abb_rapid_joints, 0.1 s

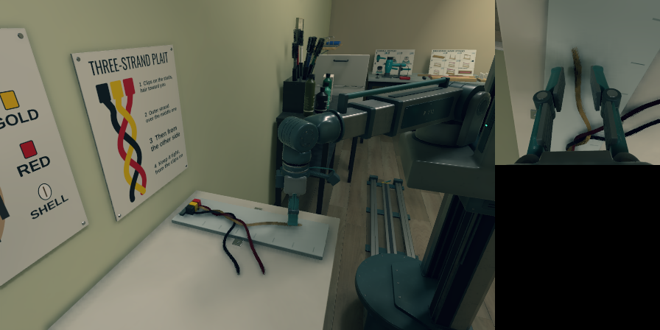R joints -49 90 66 66 0 -90 36, 437 450 825, 0 0 -100, -24 97 0, 29. Torso joints 567. Base. Camera 314 1060 1271, 34 -83 -43, -93 -37 -2
MoveAbsJ [-49.3,89.6,66.5,66.5,0.0,-89.5,35.7], vmax, fine, tool0;
g_MoveTo 29.2;
Set_torso [567.3];
Set_base [0.0,0.0,0.0];

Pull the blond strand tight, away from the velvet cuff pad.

MoveAbsJ [-49.4,88.9,66.2,66.2,0.0,-88.9,37.0], vmax, fine, tool0;
